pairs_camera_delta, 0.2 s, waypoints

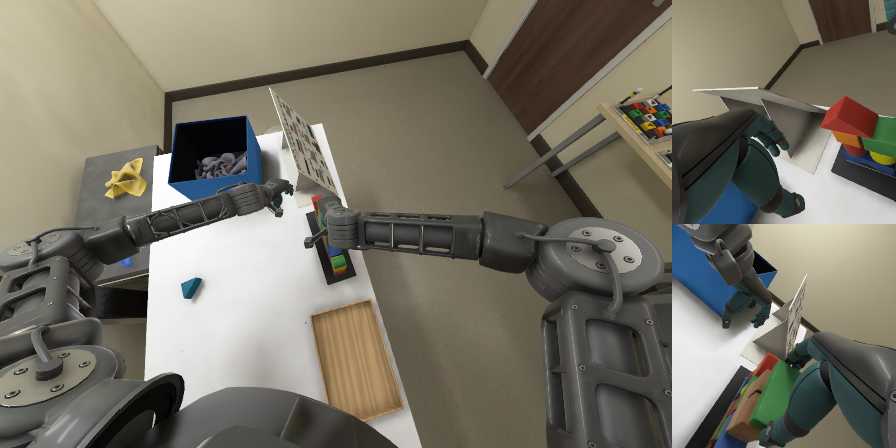R -24 -11 682, 2 36 93, -29 -89 35, 80, tips 15 0 125, 23 94 126, 6 94 125, -10 43 56. L -182 -81 795, 2 36 93, -30 89 -34, 60, tips 15 -9 124, 24 -84 126, 6 -84 126, -10 -40 66. Base. Head 17 69. Camera 903, 0 -36 -93

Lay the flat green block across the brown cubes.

R: position x=-1 y=-7 z=+9 rotation rx=+0.0 ry=-1.0 rz=-1.2 grip=-15 thumb thumb_x=+3 thumb_y=+47 thumb_z=-6 index index_x=-2 index_y=-25 index_z=-1 middle middle_x=+0 middle_y=-25 middle_z=-4 ring ring_x=+0 ring_y=+0 ring_z=+0 | L: position x=+0 y=+0 z=+0 thumb thumb_x=+0 thumb_y=+1 thumb_z=+0 index index_x=+0 index_y=-1 index_z=+0 middle middle_x=+0 middle_y=-1 middle_z=+0 ring ring_x=+0 ring_y=+0 ring_z=-1
